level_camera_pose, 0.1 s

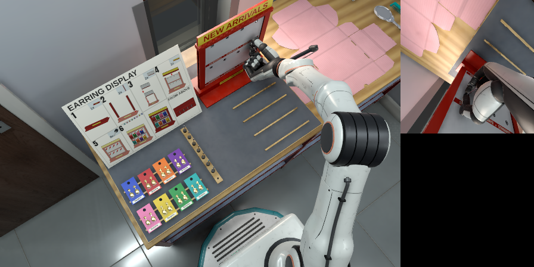R 193 946 729, -55 6 83, 4 100 -5, 0, tips 26 49 154, 26 77 157, 9 64 89, -14 61 79, -31 59 72. Base. Camera 1096, 0 93 36, 100 0 0
R548736432445506583504600495000t500500500i500500500m500500500r500500500l500500500 B500500500

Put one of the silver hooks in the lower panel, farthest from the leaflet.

Rt502521490i504481489l501500500
